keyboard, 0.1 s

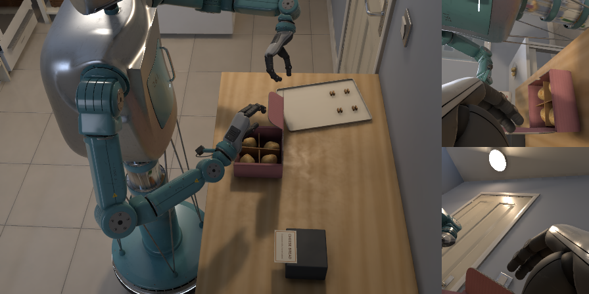R 50 1058 1017, 63 38 68, 25 -92 29, 36, tips 15 21 124, 21 73 125, 4 72 125. L 146 1117 1265, 30 78 -55, 77 14 62, 35, tips 15 -22 124, 21 -72 125, 5 -72 125. Base. Camera 1309, -4 76 65, 100 5 0

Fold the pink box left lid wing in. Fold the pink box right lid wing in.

R> f3 s14 k3 q2 l2
